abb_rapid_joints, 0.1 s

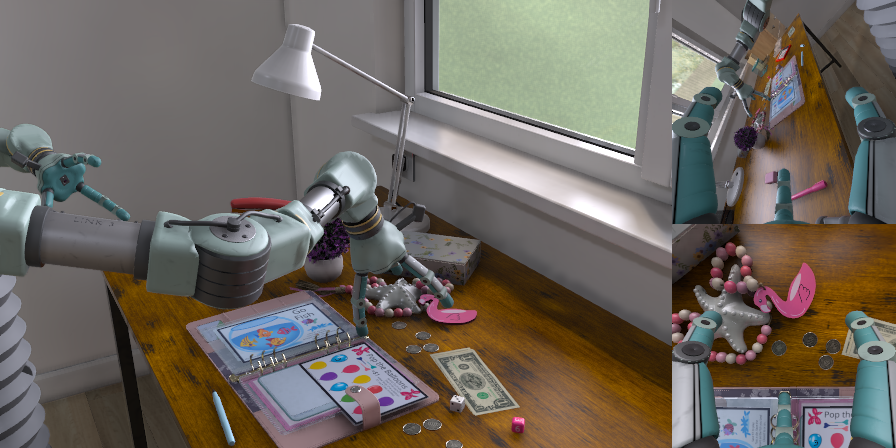R joints 66 51 -60 68 -148 89 -48, 640 -494 55, 36 -17 -92, -78 -60 -20, 142, tips 0 -82 147, 71 41 147, -71 42 147. L joints 74 48 -86 99 -42 54 148, 464 49 177, -13 -96 -27, -89 23 -39, 142, tips 0 82 147, 71 -41 147, -71 -41 147. Torso joints 276. Camera -302 -1094 630, 74 57 -37, 60 -80 -5
T_ROB_R: MoveAbsJ [65.9,51.3,-60.2,68.0,-148.4,89.3,-48.3], vmax, fine, tool0;
T_ROB_R: g_MoveTo 142.1;
T_ROB_R: Set_thumb [0.0,-81.9,146.6];
T_ROB_R: Set_index [70.7,40.8,146.7];
T_ROB_R: Set_middle [-70.8,41.5,146.7];
T_ROB_L: MoveAbsJ [73.8,48.3,-85.9,99.1,-41.7,54.4,148.0], vmax, fine, tool0;
T_ROB_L: g_MoveTo 142.1;
T_ROB_L: Set_thumb [0.0,82.0,146.6];
T_ROB_L: Set_index [71.1,-41.1,146.5];
T_ROB_L: Set_middle [-71.1,-41.1,146.5];
Set_torso [275.5];

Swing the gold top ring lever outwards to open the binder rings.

T_ROB_R: MoveAbsJ [64.7,52.7,-59.8,71.6,-149.9,88.2,-45.2], vmax, fine, tool0;
T_ROB_R: Set_thumb [0.0,-81.8,146.7];
T_ROB_R: Set_middle [-70.8,39.2,147.3];
T_ROB_L: MoveAbsJ [73.9,48.4,-85.9,99.2,-41.7,54.3,148.1], vmax, fine, tool0;
